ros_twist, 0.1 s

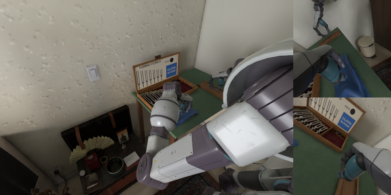R 508 -405 97, 0 0 -100, 100 -1 0, 21, tips 21 37 154, 30 78 155, 6 79 155. L 491 -55 58, 0 1 -100, 2 100 1, 20, tips 21 -38 153, 30 -78 155, 6 -78 155. Base. Camera 23 537 748, 67 -41 -61, -56 -83 -5

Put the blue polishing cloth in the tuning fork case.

right_twist: {linear: {x: 0.000, y: 0.000, z: 0.000}, angular: {x: 0.00, y: 0.00, z: 0.00}}
right_gripper: {position: 0.021}
right_thumb: {thumb_x: 0.000, thumb_y: 0.000, thumb_z: 0.000}
right_index: {index_x: 0.000, index_y: 0.000, index_z: 0.000}
right_middle: {middle_x: 0.000, middle_y: 0.000, middle_z: 0.000}
left_twist: {linear: {x: -0.022, y: 0.002, z: -0.018}, angular: {x: 0.00, y: 0.00, z: 0.00}}
left_gripper: {position: 0.025}
left_thumb: {thumb_x: 0.002, thumb_y: 0.040, thumb_z: 0.000}
left_index: {index_x: 0.000, index_y: -0.037, index_z: 0.000}
left_middle: {middle_x: 0.000, middle_y: -0.033, middle_z: 0.001}
cmd_vel: {linear: {x: 0.000, y: 0.000}, angular: {z: 0.00}}
